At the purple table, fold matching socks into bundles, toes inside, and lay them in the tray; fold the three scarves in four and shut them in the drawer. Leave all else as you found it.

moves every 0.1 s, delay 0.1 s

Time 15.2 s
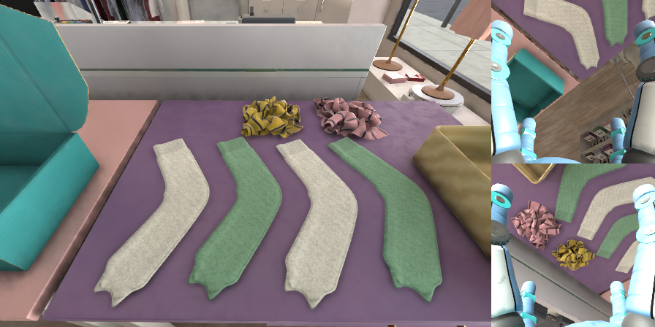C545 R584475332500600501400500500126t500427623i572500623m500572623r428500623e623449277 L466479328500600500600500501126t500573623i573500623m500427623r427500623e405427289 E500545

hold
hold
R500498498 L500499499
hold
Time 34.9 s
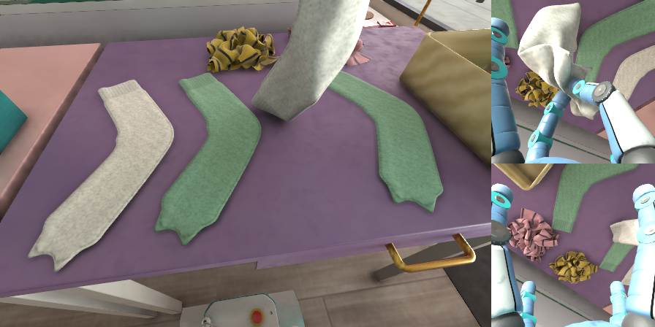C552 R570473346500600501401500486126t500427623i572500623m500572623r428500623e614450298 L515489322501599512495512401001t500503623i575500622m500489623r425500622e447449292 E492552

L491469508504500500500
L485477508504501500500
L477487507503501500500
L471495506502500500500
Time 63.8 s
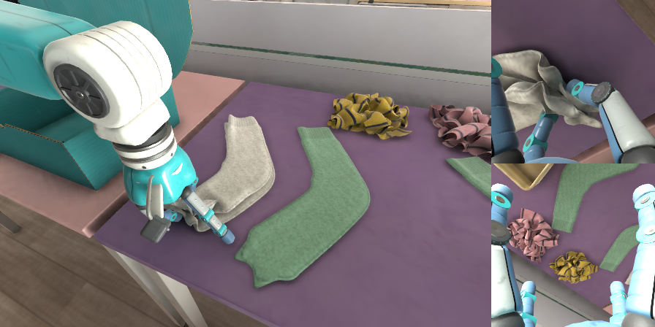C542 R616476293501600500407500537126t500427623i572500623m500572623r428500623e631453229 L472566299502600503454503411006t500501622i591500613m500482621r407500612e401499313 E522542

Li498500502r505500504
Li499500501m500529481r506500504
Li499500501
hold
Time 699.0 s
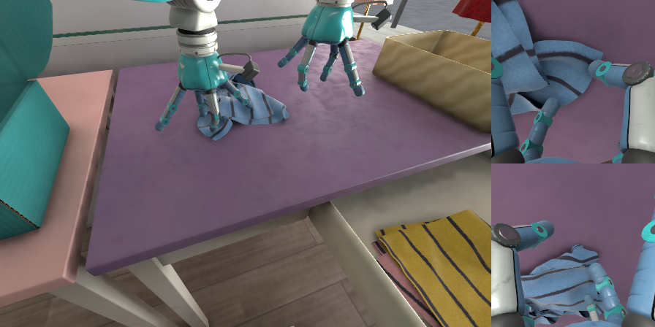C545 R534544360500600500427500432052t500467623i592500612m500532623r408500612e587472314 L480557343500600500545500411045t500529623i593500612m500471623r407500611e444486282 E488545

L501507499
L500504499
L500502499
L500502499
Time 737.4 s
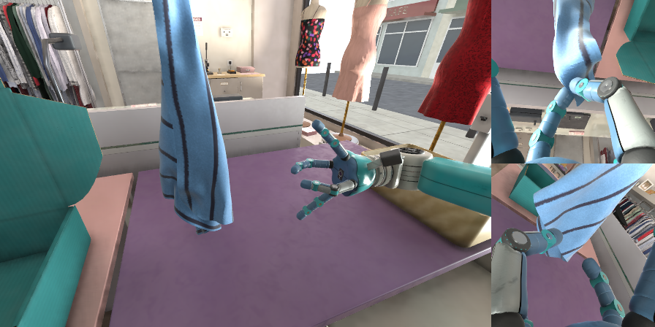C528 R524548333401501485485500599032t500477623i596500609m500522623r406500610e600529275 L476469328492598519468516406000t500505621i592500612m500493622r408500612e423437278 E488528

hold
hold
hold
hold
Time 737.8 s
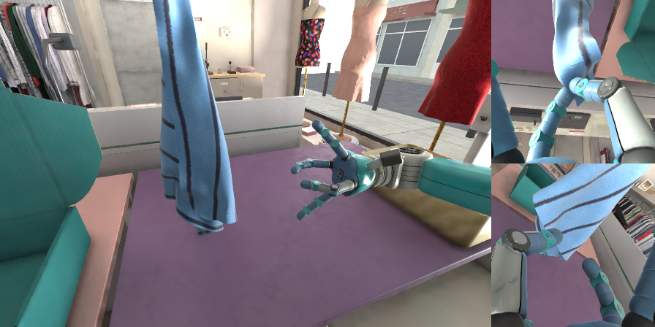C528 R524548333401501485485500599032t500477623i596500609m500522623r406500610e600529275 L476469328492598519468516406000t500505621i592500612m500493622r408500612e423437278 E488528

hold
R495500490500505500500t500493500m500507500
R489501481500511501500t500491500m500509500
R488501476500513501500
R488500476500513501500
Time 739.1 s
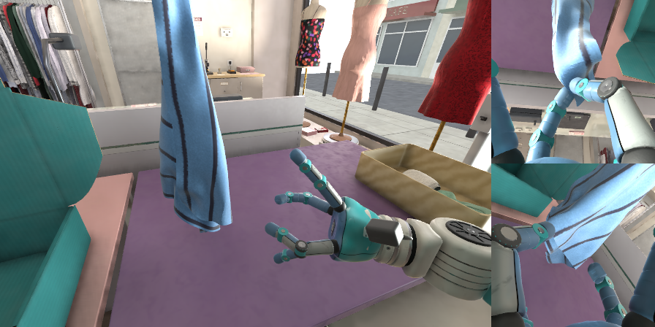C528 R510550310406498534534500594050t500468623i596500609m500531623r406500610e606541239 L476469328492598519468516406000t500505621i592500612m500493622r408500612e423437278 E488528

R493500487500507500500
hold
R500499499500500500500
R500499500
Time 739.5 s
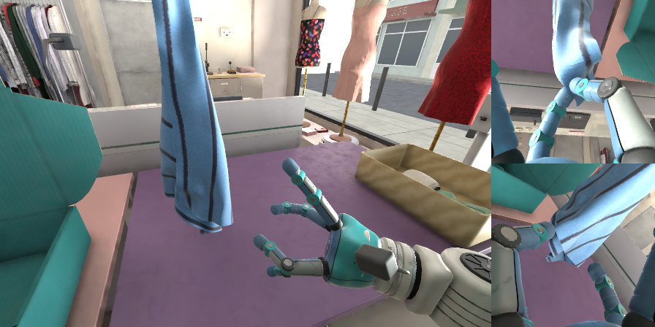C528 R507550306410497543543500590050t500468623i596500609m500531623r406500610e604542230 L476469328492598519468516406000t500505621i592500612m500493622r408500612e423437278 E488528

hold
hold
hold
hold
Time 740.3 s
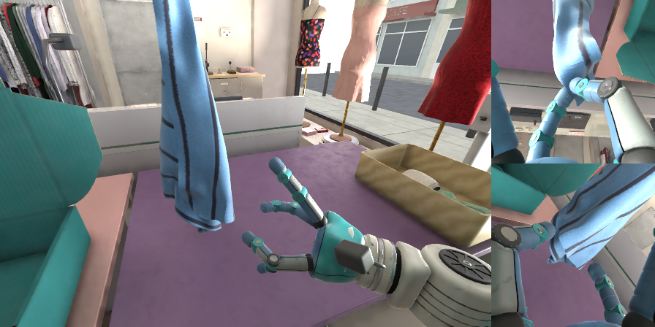C528 R502551308410497543543500590050t500468623i596500609m500531623r406500610e601544233 L476469328492598519468516406000t500505621i592500612m500493622r408500612e423437278 E488528

R481501508
R482501508
R485501507
R487499506
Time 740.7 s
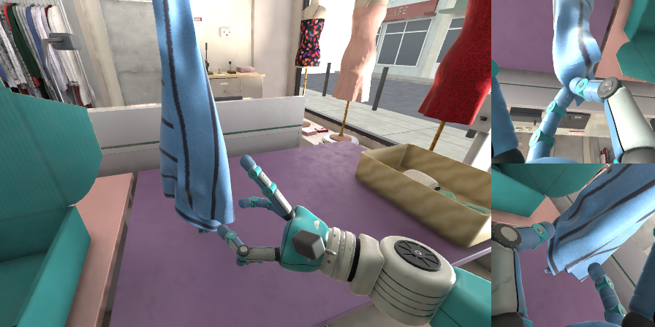C528 R494552312410497543543500590050t500468623i596500609m500531623r406500610e595546239 L476469328492598519468516406000t500505621i592500612m500493622r408500612e423437278 E488528

R488498505
R489499504
R494499502
R498498500
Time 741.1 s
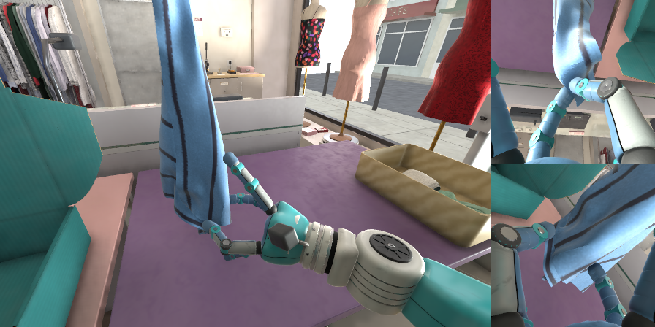C528 R489552314410497543543500590050t500468623i596500609m500531623r406500610e591546243 L476469328492598519468516406000t500505621i592500612m500493622r408500612e423437278 E488528

hold
hold
hold
hold
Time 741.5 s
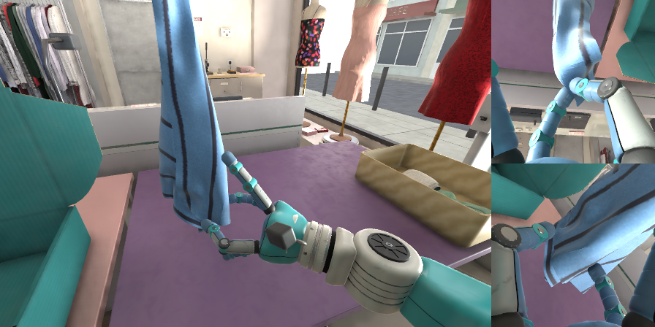C528 R489552315410497543543500590050t500468623i596500609m500531623r406500610e590546243 L476469328492598519468516406000t500505621i592500612m500493622r408500612e423437278 E488528

Rt500501500m500499500r498500498
Rt500510500m500490500
Rt500512500m500488500
Rt500512500m500488500
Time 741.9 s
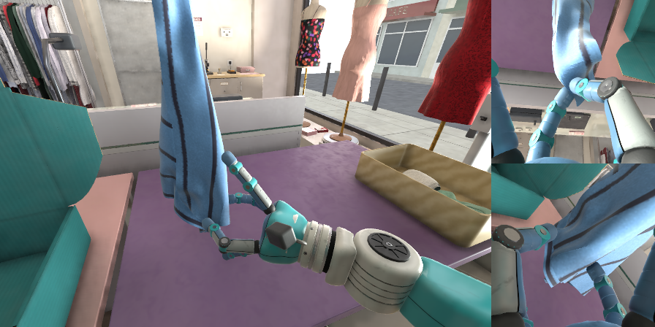C528 R489552315410497543543500590041t500474623i596500609m500527623r406500611e590546243 L476469328492598519468516406000t500505621i592500612m500493622r408500612e423437278 E488528

Rt500504499m500494498r498500498
Rt500512494i496500503m500482491r500500499
Rt500520489i495500504m500472483r502500502
Rt500519490i495500504r504500503
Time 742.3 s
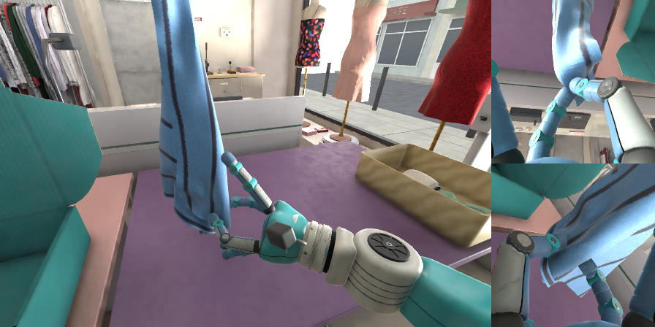C528 R489552315410497543543500590013t500486620i594500610m500512619r408500612e590546243 L476469328492598519468516406000t500505621i592500612m500493622r408500612e423437278 E488528

Rt500510495i495500504m500487493r505500504
Rt500506497i495500504m500491496r505500503
Rt500504499i494500504m500494498r505500503
Rt500503499i494500504m500497500r504500503
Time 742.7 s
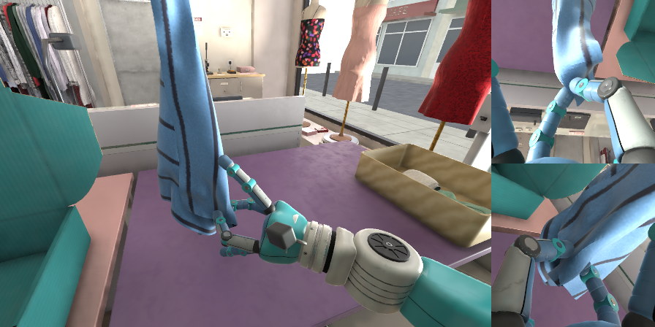C528 R489552315410497543543500590000t500491619i589500615m500505616r413500616e590546243 L476469328492598519468516406000t500505621i592500612m500493622r408500612e423437278 E488528

Rt500502500i494500504m500500502r506500503
Rt500501501i494500503m500502503r505500503
Rt500500501i495500503m500503503r501500500
Rt500499501i499500501m500503502r500500499
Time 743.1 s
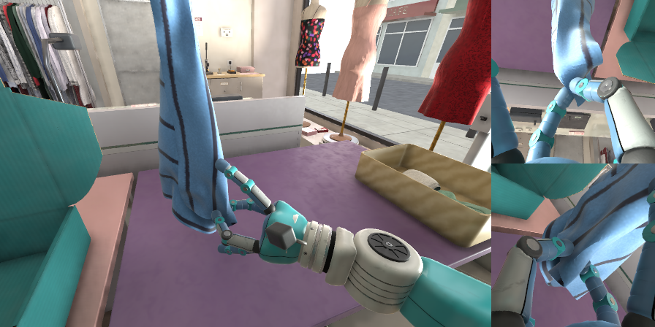C528 R489552315410497543543500590001t500491621i581500619m500506619r419500620e590546243 L476469328492598519468516406000t500505621i592500612m500493622r408500612e423437278 E488528

Rt500499501i503500498m500503502r497500498
Rt500499501i506500496m500503502r495500497
Rt500499501i507500495m500503502r493500496
Rt500500501i507500495m500500501r493500496
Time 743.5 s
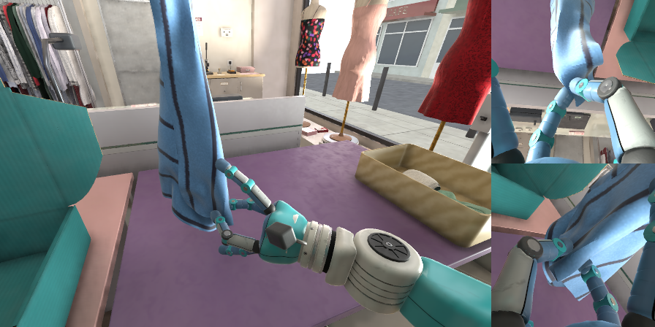C528 R489552315410497543543500590006t500490622i584500617m500509621r416500617e590546243 L476469328492598519468516406000t500505621i592500612m500493622r408500612e423437278 E488528

Rt500512496m500489495
hold
Rm500490495
hold
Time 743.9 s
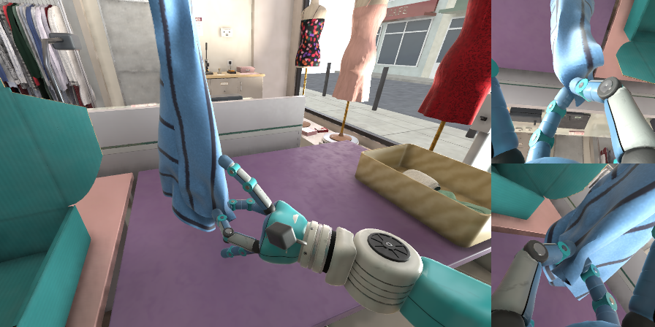C528 R489552315410497543543500590000t500494622i590500613m500508622r410500614e590546243 L476469328492598519468516406000t500505621i592500612m500493622r408500612e423437278 E488528

hold
hold
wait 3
R508494505499496495500 L499498497501498499500e497495498
R517489510497492490500 L498497495501496499500e494492496
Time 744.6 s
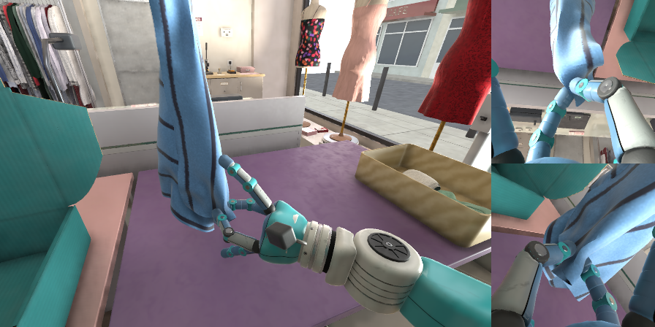C528 R489552315409498542542500591000t500495622i590500613m500508622r410500614e590546244 L476469328492598519469516406000t500505621i592500612m500493622r408500612e423437278 E488528

R521488512497490487500 L498497496500496499500e495493497
R521488513497490487500 L498498495500496499500e495494497
R521487512497491487500e529443550 L496498494500495499500
R520486511497491488500e521447540 L497497493501495499500
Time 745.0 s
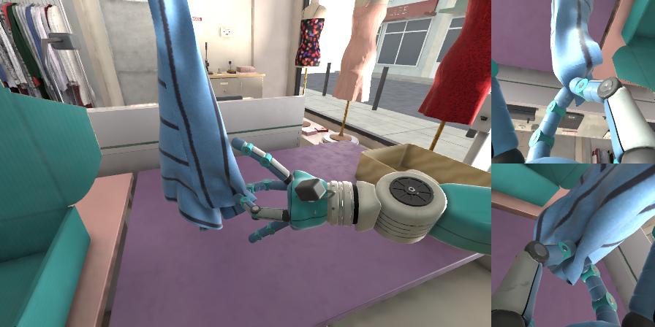C528 R498547320406517528528497596000t500495622i590500613m500508622r410500614e610527270 L474469326492598519475517405000t500505621i592500612m500493622r408500612e421434276 E488528

R520487512497490488500e514456528 L498498494501496499500
R520487513497490487500 L498498495500496499500
R520486513497490487500 L497497495500495499500
R520486512497490488500 L497497494500495499500
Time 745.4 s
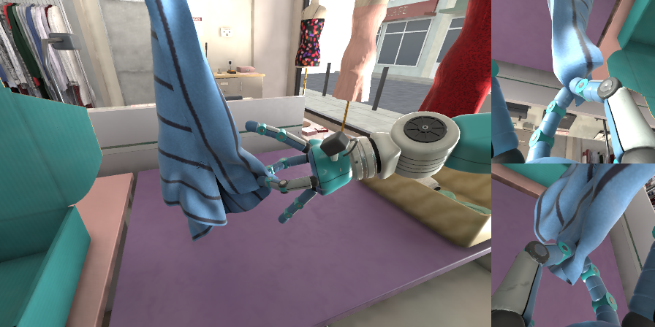C528 R507542326408536514514498599000t500495622i590500613m500508622r410500614e617505284 L473468324493598519482518403000t500505621i592500612m500493622r408500612e419434275 E488528

R521484511498491488500 L498499493501495499500
R521482509500492488500 L499500493501494499500
R521480508502493487500 L500501492500493499500
R522478507503493487500 L500502492500493499500
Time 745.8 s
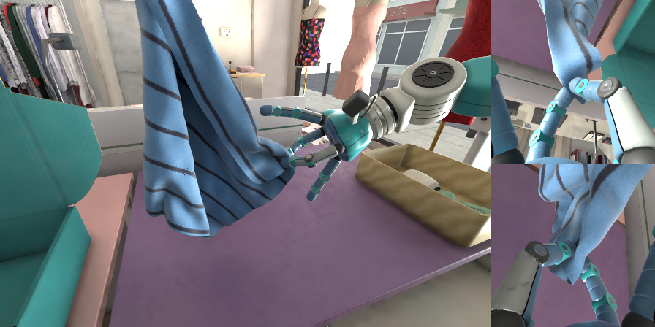C528 R517536331415553502501498600000t500495622i590500613m500508622r410500614e619493289 L473468322492598520491519402000t500505621i592500612m500493622r408500612e417433275 E488528

R522477507503493488500 L500502492501493499500
R521478507503493488500 L500502491501492498500
R521478507503493488500 L501502491501492498500
R521478508503493488500 L500502492500493498500
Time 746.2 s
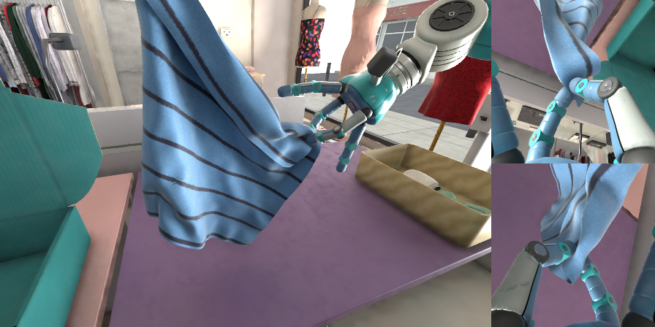C528 R526527334427568496489495599000t500495622i590500613m500508622r410500614e621480291 L473470319492598520503520402000t500505621i592500612m500493622r408500612e415434274 E488528

R522477508503493488500 L500502492500493498500
R521477507503494488500 L501502492501492499500
R519476505504495488500e499476502 L501502492501493499500
R517474502506496487500 L502503491501494499500
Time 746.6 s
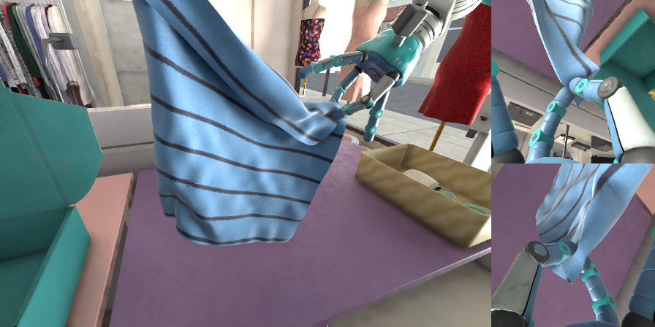C528 R536518338441581493479493598000t500495622i590500613m500508622r410500614e621471292 L473472315492598519515520403000t500505621i592500612m500493622r408500612e413434274 E488528

R516472501507496487500 L503504491501493498500
R514472499506497488500 L504505491500493498500
R513470499507498488500 L504504491500494499500
R513471500507498487500 L504505491501494499500
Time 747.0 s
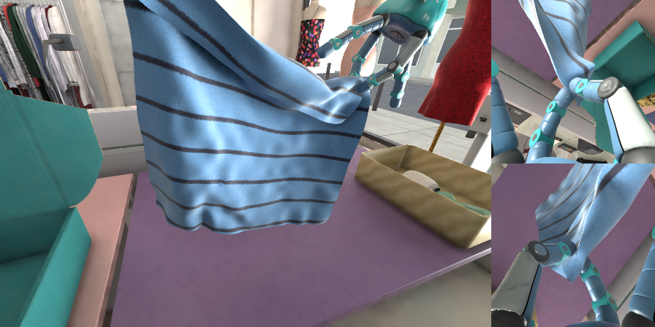C528 R544507339458591499472488595000t500495622i590500613m500508622r410500614e621462292 L474475312492598519525520405000t500505621i592500612m500492622r408500612e412435274 E488528

R513471499507497487500 L504505491501494499500
R514471499507497488500 L504504492500494499500
R514470499507498488500 L504505492500494499500
R513473499507498489500 L504505492501494499500
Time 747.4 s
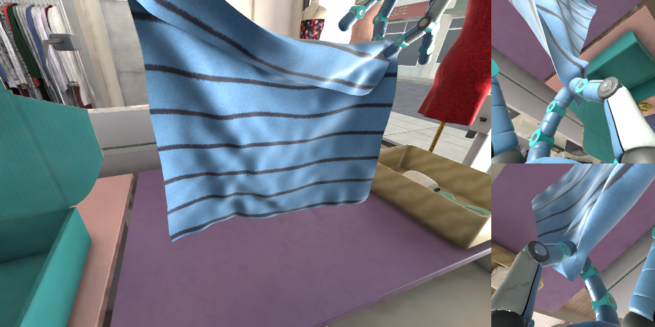C528 R550494339475597508466484593000t500495622i590500613m500508622r410500614e620454291 L476477309492598519534521408000t500505621i592500612m500493622r408500612e412435274 E488528

R507483499504498493500 L502502494
R502493499501499497500
hold
hold
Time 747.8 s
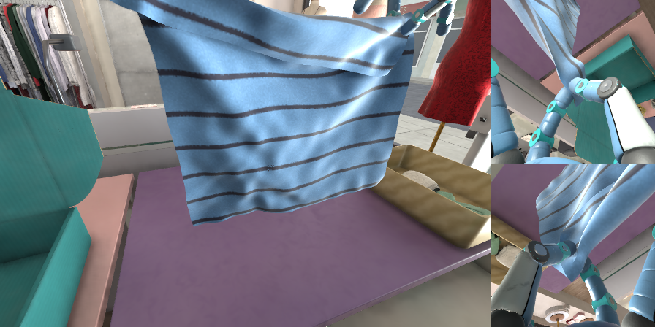C528 R553488339484598513463482591000t500495622i590500613m500508622r410500614e619450291 L477479307492598520538521410000t500505621i592500612m500493622r408500612e412435274 E488528

E499499
E492485
E480462
E470441
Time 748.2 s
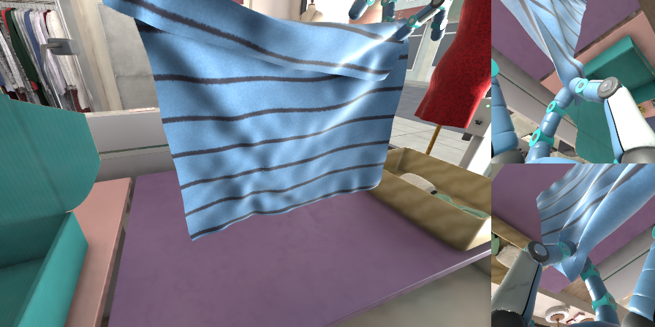C526 R551489340484598512461482590000t500495622i590500613m500508622r410500614e618450293 L475479306491598519539521411000t500505621i592500612m500493622r408500612e412436273 E487526

E469439
E478457
hold
hold
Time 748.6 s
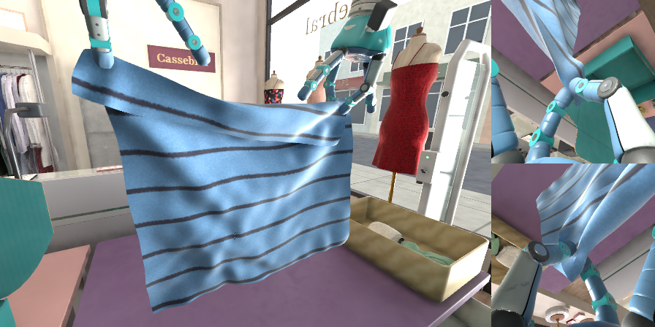C513 R537494344482598510451482585000t500495622i590500613m500508622r410500614e609456305 L466485302489598518549521416000t500505621i592500612m500493622r408500612e407441261 E480513

hold
hold
hold
hold
hold
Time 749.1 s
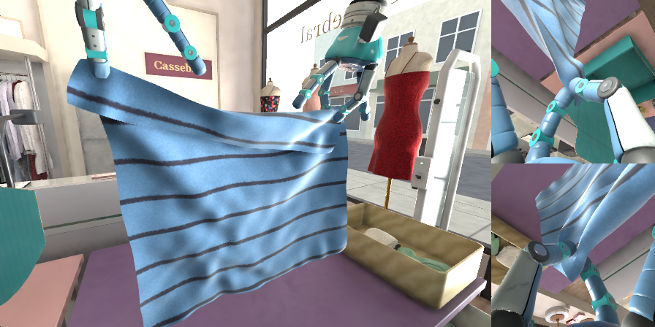C512 R536495344482598510450482585000t500495622i590500613m500508622r410500614e609456306 L466485302489598518550521416000t500505621i592500612m500493622r408500612e407442260 E480512

hold
hold
hold
hold
hold
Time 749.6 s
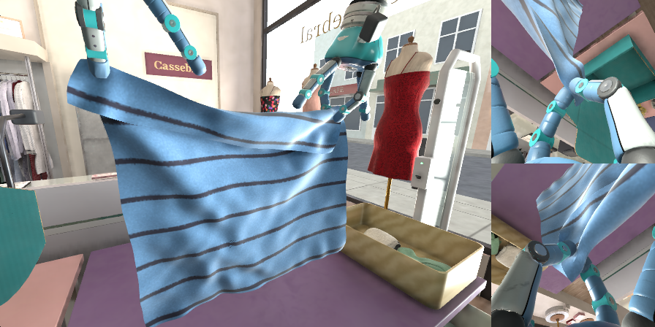C512 R536495344482598510450482585000t500495622i590500613m500508622r410500614e609456306 L466485302489598518550521416000t500505621i592500612m500493622r408500612e407442260 E480512

hold
hold
hold
hold
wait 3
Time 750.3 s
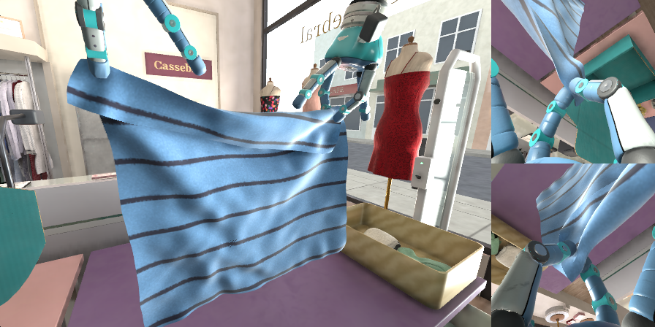C512 R536495344482598510450482585000t500495622i590500613m500508622r410500614e609456306 L466485302489598518550521416000t500505621i592500612m500493622r408500612e407442260 E480512

hold
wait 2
Re500499498 Le500499498
R500502499e500506500 L500502499e500506500
R500508499e500520503 L500508499e499519503
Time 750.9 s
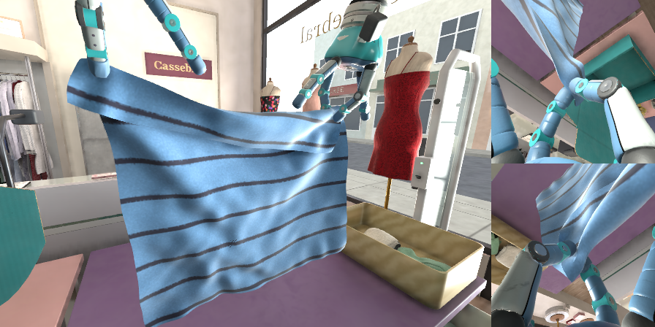C512 R536494344482598510450482585000t500495622i590500613m500508622r410500614e609455305 L466484302489598518550521416000t500505621i592500612m500493622r408500612e407441260 E480512

R500516499e499530504 L501516500e499529505
R501523500e500536504 L501523500e499534505
R501525499e500536504 L500524499e499534505
R500522499e499531503 L500522498e499530504
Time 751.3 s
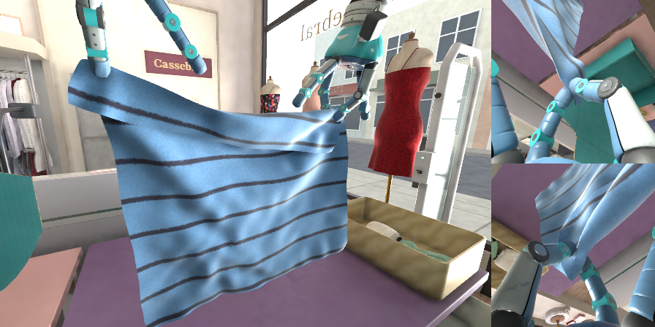C512 R536495344482598510450482585000t500495622i590500613m500508622r410500614e608460307 L466485302489598518550521416000t500505621i592500612m500493622r408500612e407445262 E480512

R500519499e499527502 L500519499e500526503
R501517499e499526502 L501518499e500526503
R500517499e499526502 L501517499e500525503
R500516499e499525502 L500516499e500524502
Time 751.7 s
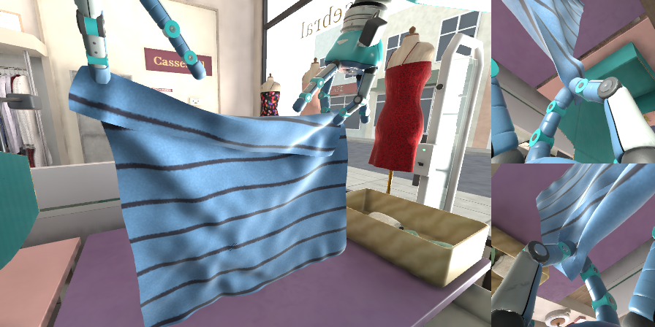C512 R537496344482598510450482585000t500495622i590500613m500508622r410500614e608464308 L466486302489598518550521416000t500505621i592500612m500493622r408500612e407449263 E480512

R500516499e498527502 L500516499e500526503
R500513499e497526503 L500513499e501525503
R501506499e497519503 L501506499e502517502
Re498510502 Le501507501
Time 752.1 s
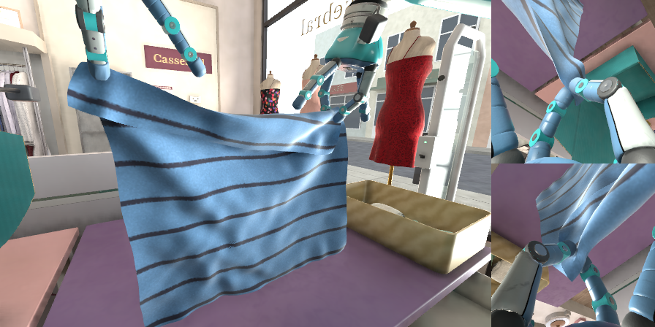C512 R536495344482598510450482585000t500495622i590500613m500508622r410500614e607467309 L465485302489598518550521416000t500505621i592500612m500493622r408500612e407451265 E480512

hold
hold
hold
hold
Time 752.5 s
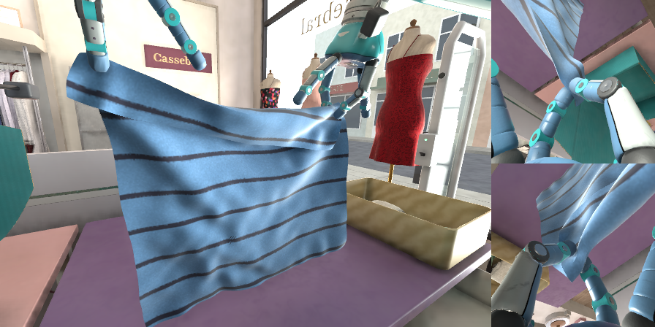C512 R537494344482598510450482585000t500495622i590500613m500508622r410500614e606468310 L466484302489598518550521416000t500505621i592500612m500493622r408500612e407452265 E480512

R496499507502501500500 L495500508501500500500e498496498
R493499514504501499500 L491499517501501501500e498490496
R491500517505501499500 L489499521501501501500e498488495
R491500517505502499500 L489499521502501501500e499489496
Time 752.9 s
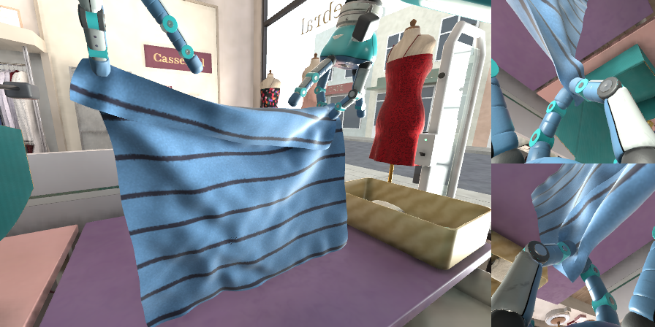C512 R535494347483598513451480585000t500495622i590500613m500508622r410500614e604468311 L464484305489598519549522416000t500505621i592500612m500493622r408500612e407449264 E480512

R492499517504502499500 L489499520502501501500e500494498
R492499516504501499500 L489499520502501501500
R491500516504501500500 L489499520502501502500
R491500517505502500500 L490499521502501502500
